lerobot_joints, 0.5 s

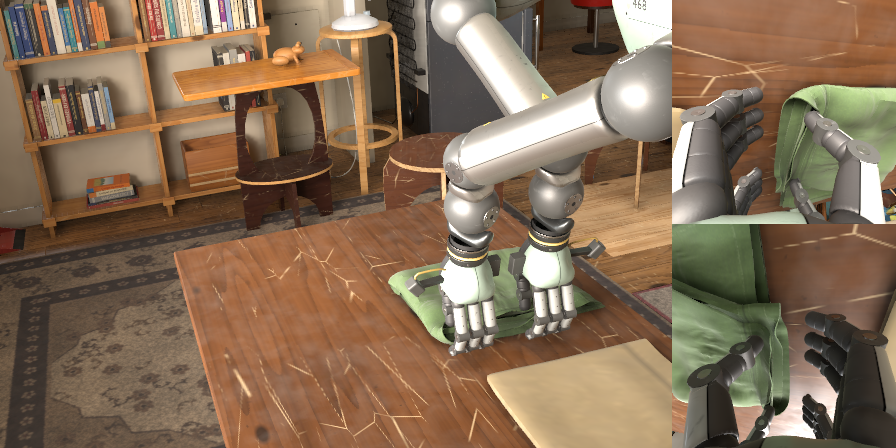R joints 81 -14 -123 87 -70 -5 102, 361 45 814, 1 -21 -98, -2 98 -21, 43, tips 0 -31 145, 23 30 147, 0 29 147, -23 30 147. L joints 78 22 -112 90 -52 -7 -113, 490 45 817, 1 -20 -98, 2 -98 20, 43, tips 0 31 145, 23 -30 146, 0 -29 147, -23 -29 147. Torso joints 821. Base. Camera 933 1065 1509, -23 -88 -41, -96 28 -8
{"right_j1.pos": 81.3, "right_j2.pos": -13.9, "right_j3.pos": -123.4, "right_j4.pos": 87.1, "right_j5.pos": -70.2, "right_j6.pos": -5.2, "right_j7.pos": 101.8, "right_grip.pos": 34, "right_thumb_x.pos": 0.0, "right_thumb_y.pos": -31.2, "right_thumb_z.pos": 144.9, "right_index_x.pos": 23.0, "right_index_y.pos": 29.9, "right_index_z.pos": 146.5, "right_middle_x.pos": 0.0, "right_middle_y.pos": 29.4, "right_middle_z.pos": 146.7, "right_ring_x.pos": -23.0, "right_ring_y.pos": 29.5, "right_ring_z.pos": 146.6, "left_j1.pos": 77.6, "left_j2.pos": 22.2, "left_j3.pos": -112.2, "left_j4.pos": 90.1, "left_j5.pos": -51.9, "left_j6.pos": -7.2, "left_j7.pos": -113.5, "left_grip.pos": 34, "left_thumb_x.pos": 0.0, "left_thumb_y.pos": 31.0, "left_thumb_z.pos": 144.9, "left_index_x.pos": 23.0, "left_index_y.pos": -29.7, "left_index_z.pos": 146.5, "left_middle_x.pos": 0.0, "left_middle_y.pos": -29.3, "left_middle_z.pos": 146.8, "left_ring_x.pos": -23.0, "left_ring_y.pos": -29.5, "left_ring_z.pos": 146.6, "t1.pos": 820.6, "forward.pos": 0.0, "left.pos": 0.0, "turn_left.pos": 0.0}

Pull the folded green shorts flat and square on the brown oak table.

{"right_j1.pos": 81.2, "right_j2.pos": -12.2, "right_j3.pos": -121.6, "right_j4.pos": 88.2, "right_j5.pos": -66.8, "right_j6.pos": -6.9, "right_j7.pos": 100.7, "right_grip.pos": 26, "right_thumb_x.pos": 0.0, "right_thumb_y.pos": -25.4, "right_thumb_z.pos": 144.7, "right_index_x.pos": 23.0, "right_index_y.pos": 24.4, "right_index_z.pos": 146.5, "right_middle_x.pos": 0.0, "right_middle_y.pos": 24.1, "right_middle_z.pos": 146.7, "right_ring_x.pos": -23.0, "right_ring_y.pos": 24.5, "right_ring_z.pos": 146.5, "left_j1.pos": 79.3, "left_j2.pos": 21.5, "left_j3.pos": -113.4, "left_j4.pos": 90.6, "left_j5.pos": -56.2, "left_j6.pos": -8.4, "left_j7.pos": -111.5, "left_grip.pos": 28, "left_thumb_x.pos": 0.0, "left_thumb_y.pos": 25.9, "left_thumb_z.pos": 144.5, "left_index_x.pos": 23.0, "left_index_y.pos": -26.9, "left_index_z.pos": 146.5, "left_middle_x.pos": 0.0, "left_middle_y.pos": -25.2, "left_middle_z.pos": 146.8, "left_ring_x.pos": -23.0, "left_ring_y.pos": -25.4, "left_ring_z.pos": 146.6, "t1.pos": 820.6, "forward.pos": 0.0, "left.pos": 0.1, "turn_left.pos": 0.0}
